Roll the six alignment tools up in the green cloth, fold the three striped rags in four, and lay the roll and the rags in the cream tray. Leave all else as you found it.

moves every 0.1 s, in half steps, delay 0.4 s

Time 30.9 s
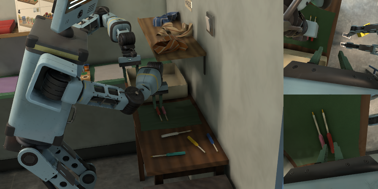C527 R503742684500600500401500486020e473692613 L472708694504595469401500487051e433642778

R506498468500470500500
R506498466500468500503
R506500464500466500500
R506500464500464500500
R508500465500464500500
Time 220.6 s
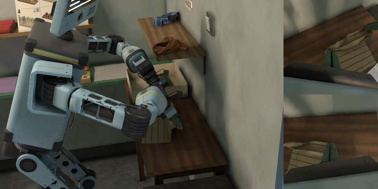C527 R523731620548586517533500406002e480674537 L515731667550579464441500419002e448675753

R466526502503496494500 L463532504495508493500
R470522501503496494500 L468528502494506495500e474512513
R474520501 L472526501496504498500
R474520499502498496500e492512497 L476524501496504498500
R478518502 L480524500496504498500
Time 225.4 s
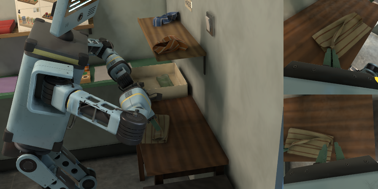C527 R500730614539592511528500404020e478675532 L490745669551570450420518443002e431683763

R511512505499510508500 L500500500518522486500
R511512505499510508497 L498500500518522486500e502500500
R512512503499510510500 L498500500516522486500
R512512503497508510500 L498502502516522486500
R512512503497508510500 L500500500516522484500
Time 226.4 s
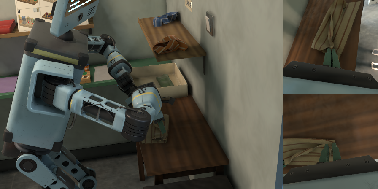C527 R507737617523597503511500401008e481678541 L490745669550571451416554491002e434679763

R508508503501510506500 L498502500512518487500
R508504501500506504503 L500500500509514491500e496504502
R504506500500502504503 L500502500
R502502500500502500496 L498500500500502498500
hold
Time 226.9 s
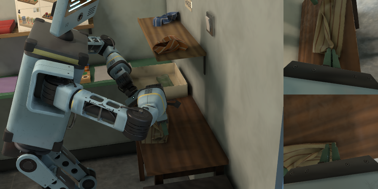C527 R510740618515599501501500400009e481679544 L489745669551571451426565517002e433680763

R498500500500500500500 L500500500500500500500
hold
hold
hold
R492500499500506502511
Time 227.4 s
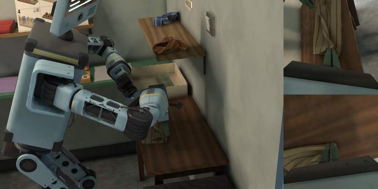C527 R510741618514599500499500400006e482680545 L489745669551570450429567522002e432681763

R486500498500512504531
R478502498501516508500
R474504499501520508525e498502498
R476504497499518506500
R482504500500512504500
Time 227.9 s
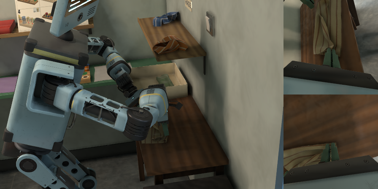C527 R509741618512599499495500400019e482680545 L489746669551571450429567522002e433681763

R486510500
R490514501
R494516501
R496518502
R496518500
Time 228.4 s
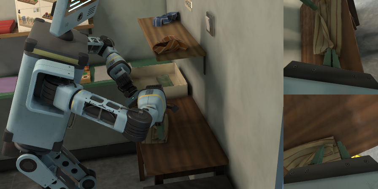C527 R504742618507600498482500402044e481681545 L489745669551571450429567522002e433681763

R498516500
hold
hold
hold
hold
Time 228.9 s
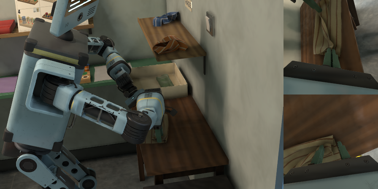C527 R502747618507600498482500402044e480684545 L489746669551571450429567522002e433681763

R500500502500500500491
R502500502500500500482
R502500502
R502500502500500500490
hold
R502500502500500500491
hold
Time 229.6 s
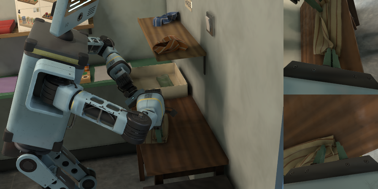C527 R502747618507600498482500402026e480684545 L489745669551571450429567522002e433681763

R500500504500500500495
hold
R502500502
hold
hold
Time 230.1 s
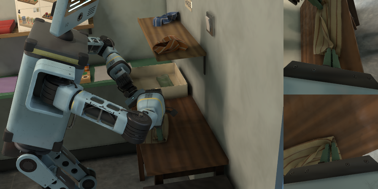C527 R503747619507600498482500402003e480684546 L489745669551571450429567522002e433681763

hold
R504496498500498500500 L504496500498494504500
R508490499500496498500 L508492501495488508500
R512482497500494496500 L512486501490482513500
R514478498499492494500 L516484502488478517500
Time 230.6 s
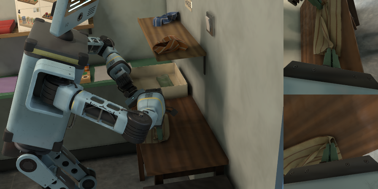C527 R503747619507600498482500402002e480684546 L489745669551571450429567522002e433681763

R516476498499492494500 L520480502488476517500
R516478498499492494500 L518482502488476517500
R512482497500492496500 L514486502490480513500
R508488499500494496500 L510490501493486509500
L504494500497492506500
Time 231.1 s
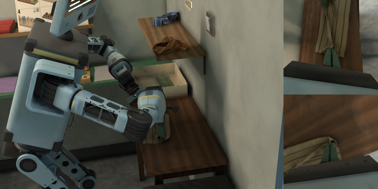C527 R506743619511599498487500401002e481682546 L492742669550572453420559506002e434680763

R502498500
L500500500500500500500
hold
hold
R504498500500498500500 L506496501498494504500
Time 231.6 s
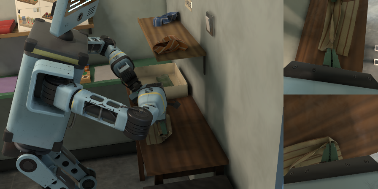C527 R508739618514599499492500400002e482679545 L495739669550574455415551491002e435680762

R508498501500496498500 L514490500493488507500
R514498500500494496500 L522486498491482509500e513494495
R518498498498494496500 L526486499488478513500
R520498498498494496500 L530488499486476515500
R520498500500494496500 L532490502486476515500
R520498500500494496500 L530494499487476513500
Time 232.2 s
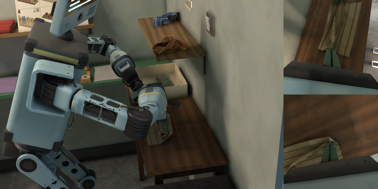C527 R510739618515599500495500400002e482679545 L498738669550575456414547482002e437679761

R520498498501492494500 L534496500488474513500
R520500498501492494500 L534500500488476515500
R520502498498494496500 L536500500488476513500
R520506500498494496500 L536506500488476513500
R520508500500492496500 L536512500488474515500
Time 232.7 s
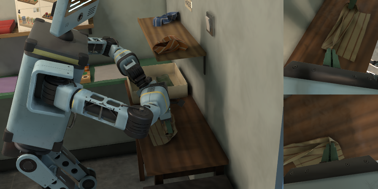C527 R515738618520598500501500400002e482678545 L506736669550576458415532457002e440681758

R518512498500492496500 L538516500488474515500e519508478
R518516498500492496500 L540522499488474513500e519508476
R518522498500494496500 L540526499488476513500e519514472
R518524498500494498500 L538530500490476515500
R514518498500494498500 L532526502490480513500
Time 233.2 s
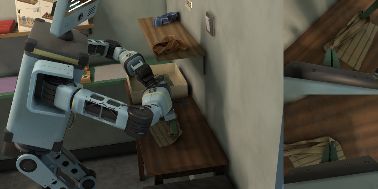C527 R521740618523597501508500400002e482678546 L516738669549578461425515436002e445683753

R510512499500496498525 L524518501493486507525
R506508499 L512508499498492504500
L504502500
hold
hold
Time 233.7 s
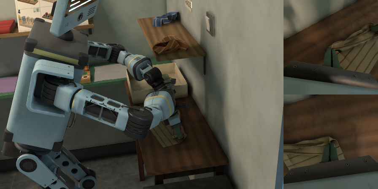C527 R525745617525597503513500401002e482680546 L526745669547581464438500421010e449687746

hold
hold
hold
R500498500500500500506 L500500500500500500506
hold
